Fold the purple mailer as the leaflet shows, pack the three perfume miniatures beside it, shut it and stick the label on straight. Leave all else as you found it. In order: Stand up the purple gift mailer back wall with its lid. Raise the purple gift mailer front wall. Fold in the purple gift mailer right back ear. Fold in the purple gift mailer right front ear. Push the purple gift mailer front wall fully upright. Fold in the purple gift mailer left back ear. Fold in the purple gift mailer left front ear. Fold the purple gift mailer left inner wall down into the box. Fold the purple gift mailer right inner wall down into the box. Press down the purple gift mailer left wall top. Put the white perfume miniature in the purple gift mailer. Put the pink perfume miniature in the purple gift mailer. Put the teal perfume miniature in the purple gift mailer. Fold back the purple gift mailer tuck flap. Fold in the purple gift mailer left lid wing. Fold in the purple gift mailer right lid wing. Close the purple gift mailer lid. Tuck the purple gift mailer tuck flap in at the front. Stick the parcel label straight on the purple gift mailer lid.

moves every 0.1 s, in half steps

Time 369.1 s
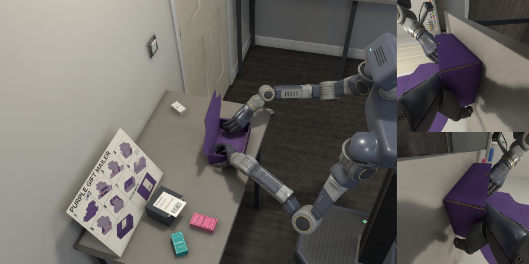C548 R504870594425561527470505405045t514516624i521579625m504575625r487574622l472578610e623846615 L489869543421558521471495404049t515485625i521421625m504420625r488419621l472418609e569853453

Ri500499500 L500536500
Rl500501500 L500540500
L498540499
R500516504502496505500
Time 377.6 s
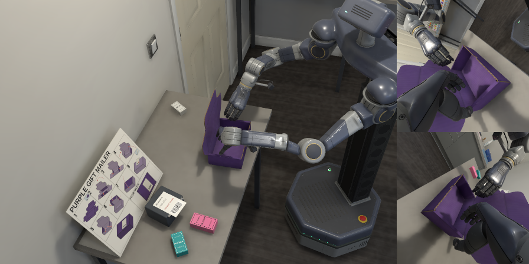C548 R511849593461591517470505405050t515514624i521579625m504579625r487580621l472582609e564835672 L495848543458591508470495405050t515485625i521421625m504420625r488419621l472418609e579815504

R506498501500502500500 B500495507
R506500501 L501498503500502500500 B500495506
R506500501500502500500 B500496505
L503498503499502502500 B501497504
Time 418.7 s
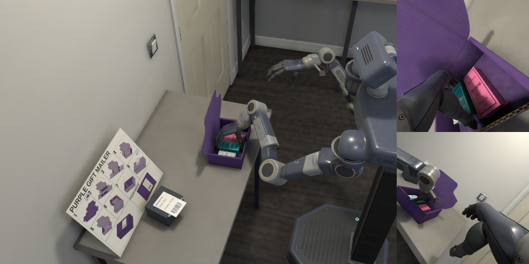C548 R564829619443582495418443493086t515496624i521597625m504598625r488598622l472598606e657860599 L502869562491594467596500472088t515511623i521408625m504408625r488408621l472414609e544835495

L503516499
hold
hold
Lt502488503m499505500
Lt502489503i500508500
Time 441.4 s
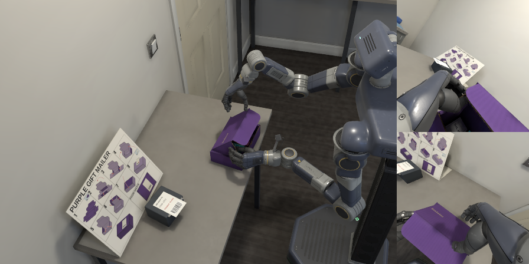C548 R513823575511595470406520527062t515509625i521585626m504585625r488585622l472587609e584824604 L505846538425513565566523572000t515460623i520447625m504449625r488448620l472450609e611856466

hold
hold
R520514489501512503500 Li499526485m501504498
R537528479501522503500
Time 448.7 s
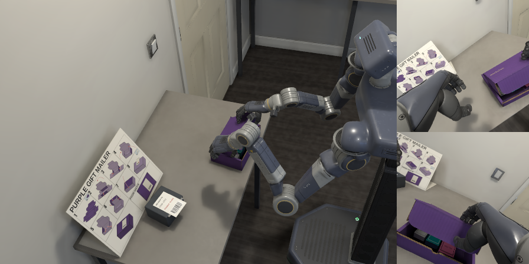C548 R522842568460591492416467542043t516520624i521577626m504579625r488582622l472577609e618851592 L498825516506599512589500455040t515481624i521426625m504426625r487425622l473423610e551836464

R518534495518500534500t499505499i500496499m500496499
R518538493518500534500m500496500l500497500
R518540493518502534500t499504500r500499500
R516538494516502529500
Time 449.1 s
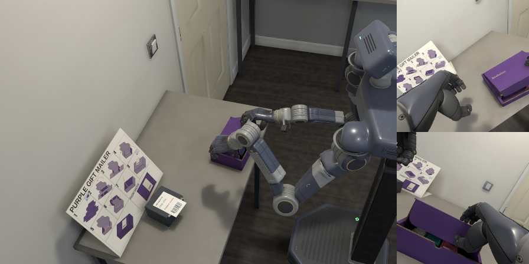C548 R524848567441581501426445538040t516521624i521575625m504577625r488581622l472574609e644857570 L498825516506599512589500455040t515481624i521426625m504426625r487425622l473423610e551836464

R511524496508500517500t499504500i500497500m500496500l500499500
Rr500499500
Rl500498500
Rt500505499i500497500
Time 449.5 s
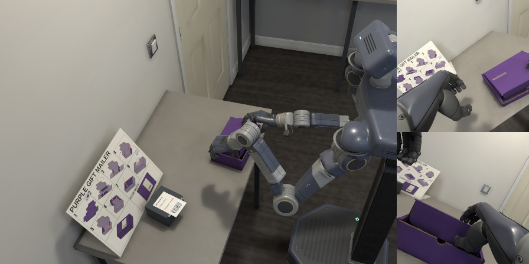C548 R525850567435576504430438536039t516521624i521574625m504577626r488580622l472573609e651855562 L498825516506599512589500455040t515481624i521426625m504426625r487425622l473423610e551836464

Rr500499500
R498500499495500491500t500502500i500499500m500498500l501500500
R493494495488500477500t500499500i500501500m500501500r500501500l500501500
R494490493485500469500t500498500i500502500m500502500r500503500l500502500
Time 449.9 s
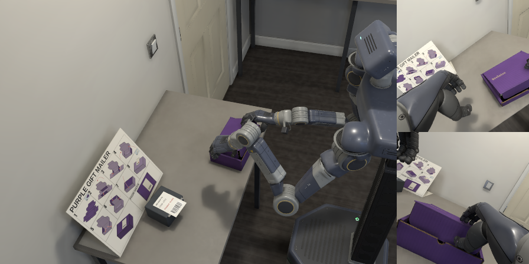C548 R525850566441581500425445538041t515520624i521575625m504578626r488579622l473573609e645857569 L498825516506599512589500455040t515481624i521426625m504426625r487425622l473423610e551836464

R500492496484500467500t500498500i500504500m500503500r500504500l499504500
R506498496484500467500t500497500i500504500m500503500r500505500l500505500
R511506494484500467500t500492500i500508500m500506500r500507500l501509500e429484567
R514518493487500475500t500492500i500506500m500505499r500504500e462490536
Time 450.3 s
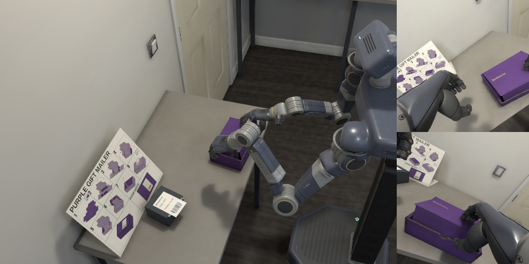C548 R527850564464593490415471543055t515514624i521582625m504586626r488587622l473581609e628855587 L498825516506599512589500455040t515481624i521426625m504426625r487425622l473423610e551836464

R514532493t500494500r500499500e502500501
R511536496498500495500l500504500e523506482
R508532497l499503500e524506480
R505520498m500498500r499495500
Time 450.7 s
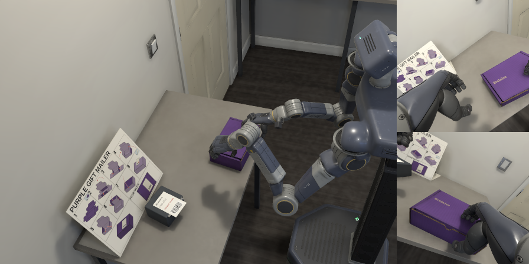C548 R528857563467594488413475544061t515510624i521584625m504588625r488588622l473586609e630855585 L498825516506599512589500455040t515481624i521426625m504426625r487425622l473423610e551836464

R503510499m500497500
Rr499494500
hold
Rm500498501r500494500
R504486500498500499500
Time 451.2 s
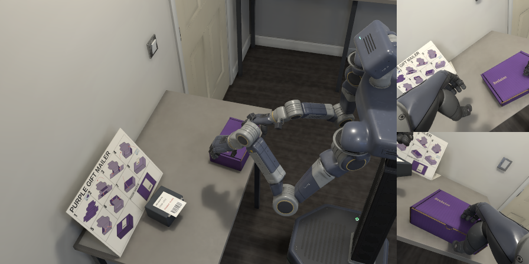C548 R528857563467594488413475543060t515510624i521584625m504586625r487587622l472586609e631856584 L498825516506599512589500455040t515481624i521426625m504426625r487425622l473423610e551836464

R506456501m499498500r500494499
R514426504r500499500
R526414505r500503500
R527434503m500501500
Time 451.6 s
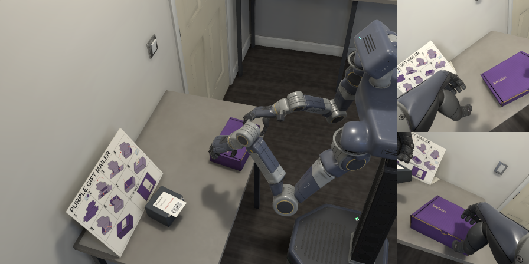C548 R530846564468594488413476544059t515510624i521584625m503584625r487582621l472586609e623853590 L498825516506599512589500455040t515481624i521426625m504426625r487425622l473423610e551836464

R515470500
hold
R502498501
hold
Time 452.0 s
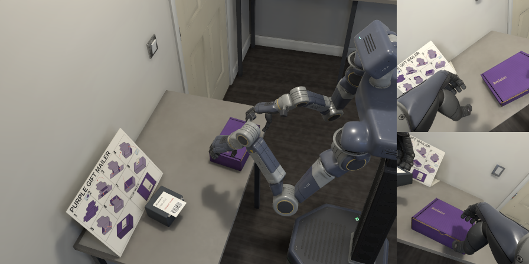C548 R533840564468594488413476544059t515510624i521584625m504584625r487584621l472586609e620852592 L498825516506599512589500455040t515481624i521426625m504426625r487425622l473423610e551836464

hold
hold
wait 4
B502505500
R504498502 B505514500
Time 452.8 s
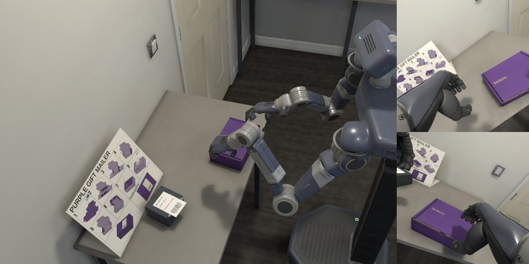C548 R532840564467594487413476544059t515510624i521584625m504584625r487584621l472586609e620852591 L497825516506599512589500455040t515481624i521426625m504426625r487425622l473423610e550836464

B508524499
B511533499
R495500491 B514541499
R498500495 B517548499
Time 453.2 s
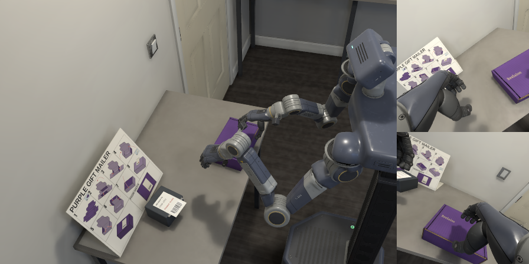C548 R522840551468594488413476544059t515510624i521584625m504584625r487584621l472586609e611852580 L487825503506599512589500455040t515481624i521426625m504426625r487425622l473423610e541836453

B518554499
B520559499
B521562499
B522563499
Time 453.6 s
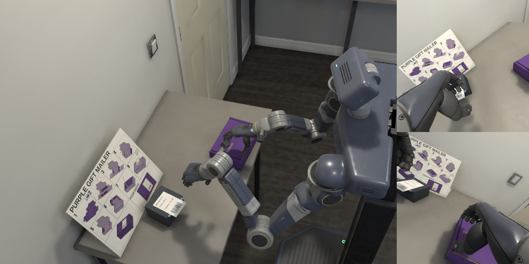C548 R505840530467594488414476544059t515510624i521584625m504584625r487584621l472586609e595852559 L470825482506599512589500454040t515481624i521426625m504426625r487425622l473423610e524836432

B522564498
B522564498
B521561499
B519557499
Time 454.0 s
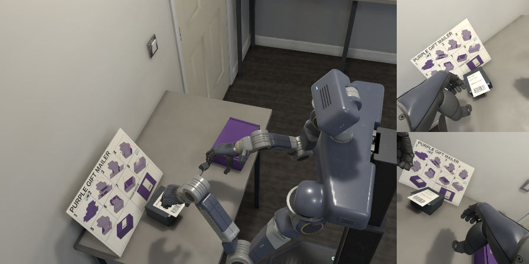C548 R486840507468594488414476545059t515510624i521584625m504584625r487584621l472586609e576852537 L451826459506599513589500454040t515481624i521426625m504426625r487425622l473423610e505836410

B517552499
B516546499
B513539499
B510531499
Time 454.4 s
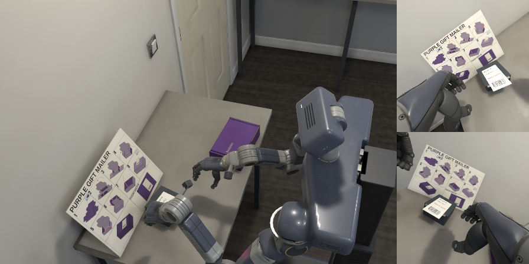C548 R474840492468594488414476545059t515510624i521584625m504584625r487584621l472586609e563852520 L438826444507599513589500454040t515481624i521426625m504426625r487425622l473423610e492836394

B507522499
B505512500
hold
hold
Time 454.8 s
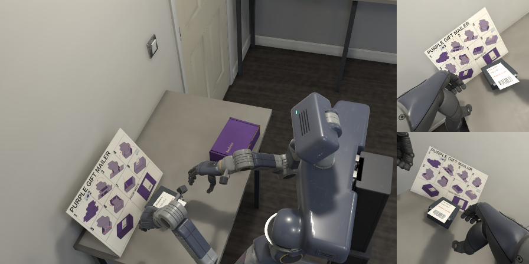C548 R471840488468594488414476545059t515510624i521584625m504584625r487584621l472586609e559852515 L435825440506599513589500454040t515481624i521426625m504426625r487425622l473423610e487836388

hold
hold
hold
hold
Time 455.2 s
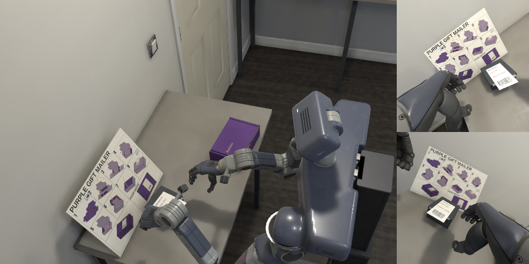C548 R471840489467594488414476545059t515510624i521584625m504584625r487584621l472586609e559852515 L435825441506599512589500454040t515481624i521426625m504426625r487425622l473423610e488836389

hold
hold
hold
Lt500502501i500497501m500502499
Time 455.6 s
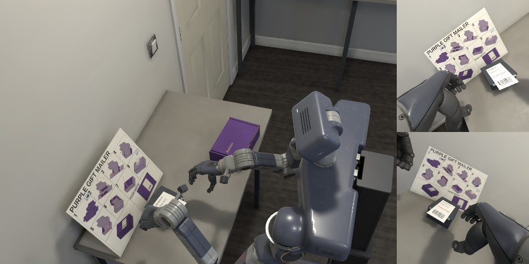C548 R471840489467594488414476545059t515510624i521584625m504584625r487584621l472586609e559852515 L436825441506599512589500454040t515481624i521425626m504426625r487425622l473423610e487836389

Lt500510502i498487502m501515491r500508497l501504499
Lt500521501i496479500m501527474r501526482l503521493
Lt500525499i495477498m502525462r502533461l506535476
Lt500521497i496482496m501514466r503522455l505530459
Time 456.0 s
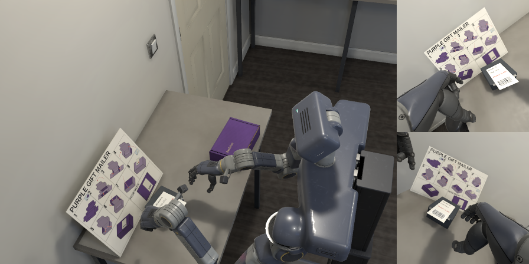C548 R471840489467594488414476545059t515510624i521584625m504584625r487584621l472586609e559852515 L435825441506599512589500454062t515505625i517401626m505454591r489457592l478454593e487836389

Lm501505480r502509468l503516463
Ll500503479
Lm500501494r500500497l500500493
Lm500500495r500499496l500500495
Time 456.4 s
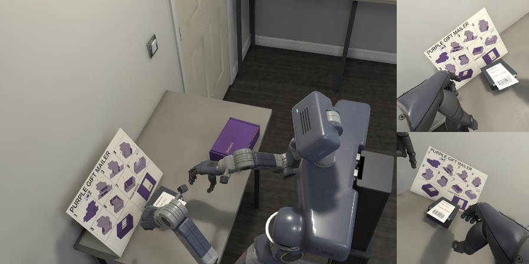C548 R471840489467594488414476545059t515510624i521584625m504584625r487584621l472586609e559852515 L435825441506599512589500454071t515512623i515395623m506457578r490461570l478462563e487836389

Ll500499496
Lr500500498l501500498
Lr500500499l500499499
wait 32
R520496539497502497500t500505500i500495500m500495500r500495500l500495500 L502510505516514509500t500488501i500515502
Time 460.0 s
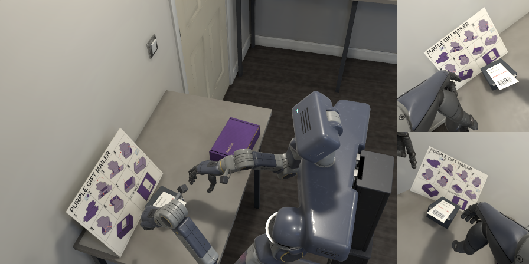C548 R471840489467594488414476545059t515510624i521584625m504584625r487584621l472586609e559852515 L435825441506599512589500454071t515512623i515395623m506457574r490460566l478461559e487836389

R538492578492504492500 L504522511531528520500t500483501i500519502
R547492593492504492500t500505500i500495500m500495500r500495500l500495500 L510526511536534522500t500485501i500517501
R546494594495502491500t500504500i500495500m500495500r500495500l500495500 L514524513536534522500t500487500i500513500
R543500595498502490500t500504500i500495500m500495500r500495500l500495500 L513526515537536520500t500486500i500513500
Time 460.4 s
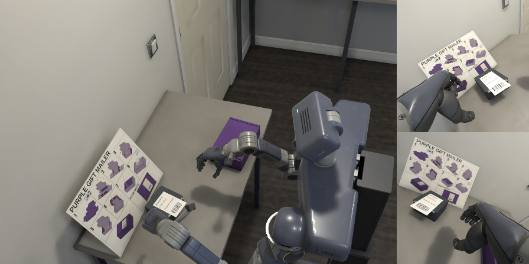C548 R480839507473595484414483548048t515515624i521578625m504578625r487578621l472580609e567854514 L437830445497593536574526438043t515494624i515416625m506457574r490460566l478461559e502847387

R540502594500502491500t500504500i500495500m500495500r500495500l500495500e519498517 L513530515535538520500t500487500i500512500
R538502593500500489500t500504500i500495500m500495500r500495500l500495500e516494524 L512532512535536520500t500489500i500510500
R540502594500500489500t500504500i500495500m500495500r500495500l500495500e510492526 L510532511536536518500t500491500i500505500
R542502593500500491500t500504500i500495500m500495500r500495500l500495500e510490528 L508532512536536518500t500500499i500503500
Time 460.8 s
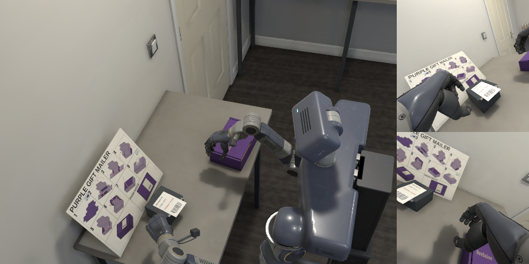C548 R488840528480597484413490548036t515520624i521571625m504572625r487572621l473573609e571853518 L439837449498580560549553431021t515479624i515429625m506457574r490460566l478461559e514852388

R542502593500498491500t500504500i500495500m500495500r500495500l500495500 L504534511537536520500t501489498i501515497m500499498r500500498l501500499
R541498592500498491500t500504500i500495500m500495500r500495500l500495500 L501534512537534520500t500499500i500502500m500499500r499500500l501500500
R541494590499498493500t500504500i500495500m500495500r500495500l500495500 L501536512536534522500t501486498i501512497m500500499r500500498l500500499
R543492591501498494500t499504500i500495500m500495500r500495500l500495500 L501536513538534523500t499502501i499493501m500500502r500500501l500500501
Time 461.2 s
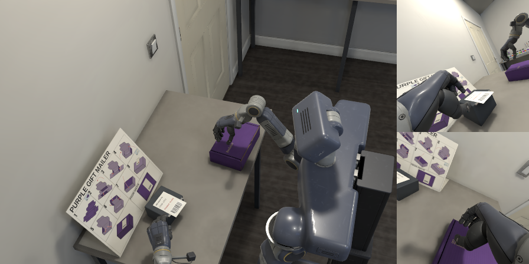C548 R497839548486597483412496547025t516525624i521565625m504565625r487565621l473567609e573850525 L439844452505561579522576439012t515473624i516436624m506456573r490460565l479461559e513852389

R546492590502496496500t499505500i500495500m500495500r500495500l500495500 L503536514537534525500i499494501
R547488588502496496500t500505500i500495500m500495500r500495500l500495500 L506534516533536523500
R548486589502498496500t500505500i500495500m500495500r500495500l500495500e518472545 L511532516530534522500
R549486587503500497500t500505500i500495500m500495500r500495500l500495500e520470544 L509518508519520512500t500501500
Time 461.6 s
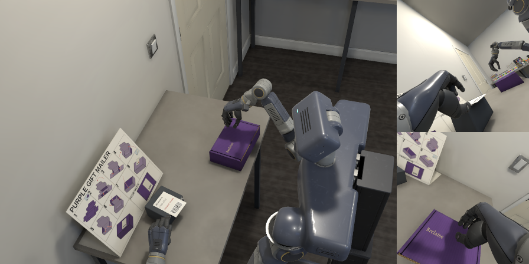C548 R505838565489598483411498545015t515530624i521559625m504560625r487560622l473561609e575845534 L440850455517543589497590457016t515475624i515431625m506456575r490460566l479461560e500846391

R551486588504500495500t500505500i500495500m500495500r500495500l500495500
R553486584507500494500t500505500i500494500m500495500r500495500l500495500 L505500498500502500500
R550488576507502494500t500505500i500495500m500495500r500495500l500496500
R530494546t500505500m500496500 L501500498
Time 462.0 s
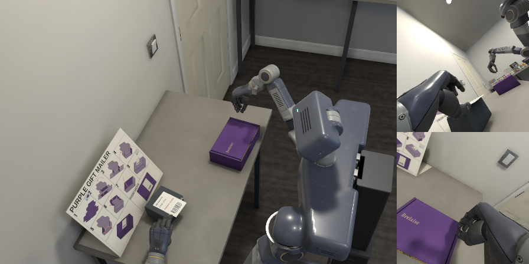C548 R518835587493599487411500545001t515536624i521552626m504553626r487553622l472554609e579839543 L441851456521539590491592462017t514476624i515431625m506456575r490460566l479461560e499845392

R510498513t500505500
R501498498t500505500
Rt500505498i500496498m500498499
Rt501514495i499491497m501496498
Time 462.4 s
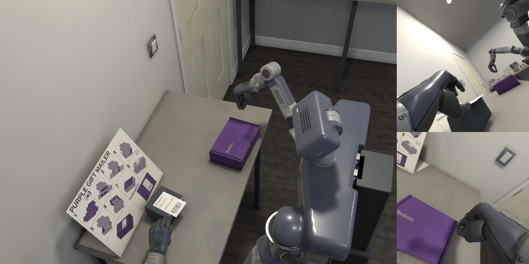C548 R519835589493599487411500545000t515540625i521552626m504550625r487551622l473553609e579838543 L441852456521539590491592462017t514476624i515431625m506456575r490460566l479461560e498845392

Rt502518493i499489496m501495498
R502500496t501510497i499493498m500498499
Rt501501500i500497499m500501500
R502498496t500500499i500498499
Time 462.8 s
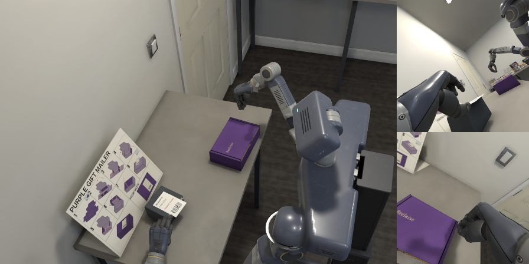C548 R519835589493599487411500545000t514542624i521551626m504549625r487551622l473553609e579839543 L441852456521539590491592462017t514476624i515431625m506456575r490460566l479461560e498845392

hold
R502498496t501503499m500499500
Rt501504499
L504504511
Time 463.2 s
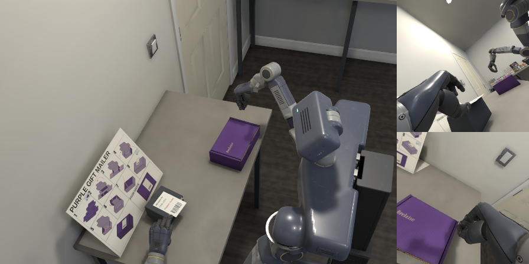C548 R519835588493599487411500545000t514539624i521549625m504549625r487551622l473553609e579839543 L441852456521539590491592462017t514476624i515431625m506456575r490460566l479461560e498845392

L511512531
L514518543
L512518542
L512516538
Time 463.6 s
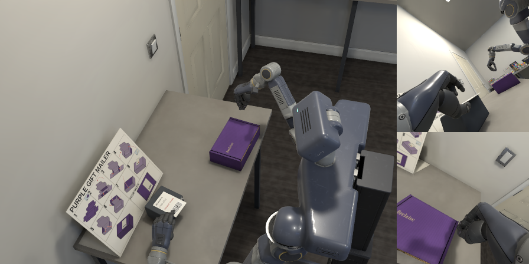C548 R519835588493599487411500545000t514539624i521549625m504549625r487551622l473553609e579839543 L443855464521539590491592462017t514476624i515431625m506456575r490460566l479461560e499846395

Rt501504498i501501500 L509514534
L507510523
L504504511
hold
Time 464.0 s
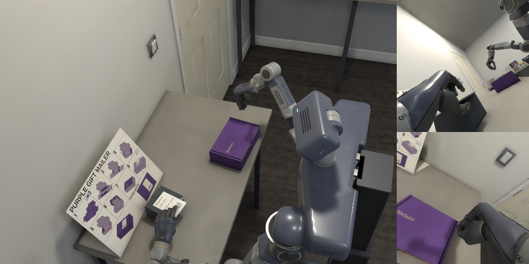C548 R519835589493599487411500545000t514539624i522548625m504549625r487551622l473553609e579839543 L444857470521539590491592462017t514476624i515431625m506456575r490460566l479461560e499846397

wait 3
L502498496
hold
L502498496
hold
hold
Lt500495500i500505500
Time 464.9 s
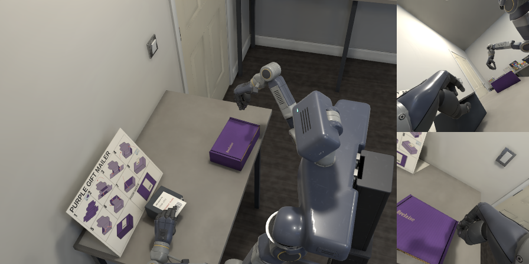C548 R519835588493599487411500545000t514539624i522548625m504549625r487551622l473553609e579839543 L444857470521539590491592462017t514475624i515431625m506456575r490460566l479461560e499846397

Ri500502500
Li500505500
Lt500496500i500505500
Lt500496500i500505500
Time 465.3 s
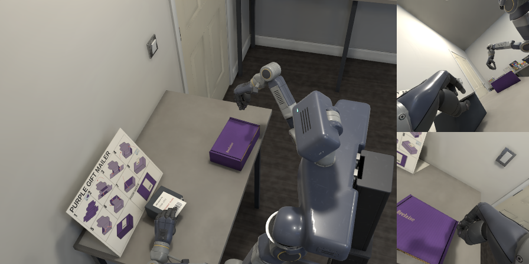C548 R519835588493599487411500545000t514539624i521548625m504549625r487551622l473553609e579839543 L444857470521539590491592462008t515470624i515437626m506456575r490460566l479461560e499846397

Li500505500
Lt500496500i500505500
Lt500496500i500505500
Lt500496500i501506500
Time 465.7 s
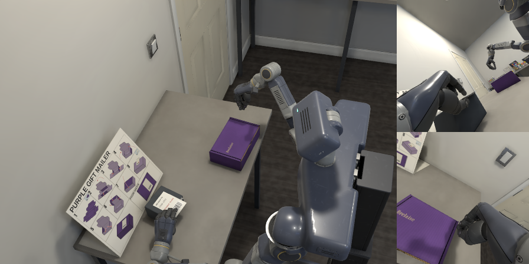C548 R519835588493599487411500545000t514539624i521548625m504549625r487551622l473553609e579839543 L444857470521539590491592462001t515465624i516443626m506456575r490460566l479461560e499846397

Lt500496500i501506500
Lt500496500i501505499
Lt500496500
L501496498t500495500i500501500
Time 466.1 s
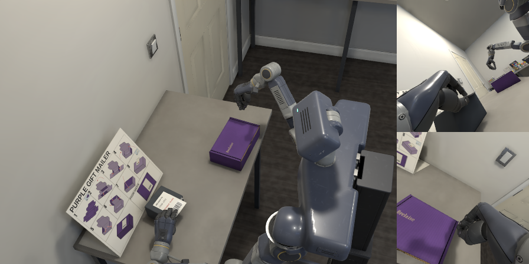C548 R519835588493599487411500545000t514539624i521548625m504549625r487551622l473553609e579839543 L444857470521539590491592462000t515461625i517447626m506456575r490460566l479461560e499846397

Rt500503499 L501488498t501497499i501505499m500500499r500500499l500500499
L499480497t501494497i502510496m500500497r500500497l500500497
L497476497t501494497i502511496
L495472496t500491497i501510496m500500497r500500497l501500497
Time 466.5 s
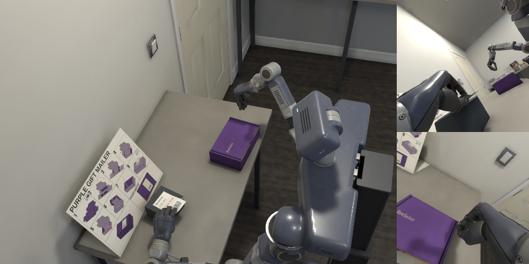C548 R519835589493599487411500545000t514539624i521548625m504549625r487551622l473553609e579839543 L444853470521539590491592462000t515460624i518449625m506456572r490460564l478461557e499846397

L494466493i501509497m500500497r500500497l501499498
L496448489m500500497r500500497l501499498
L500428489t501492498m500500497r500500497l500500498e504502486
L508414497
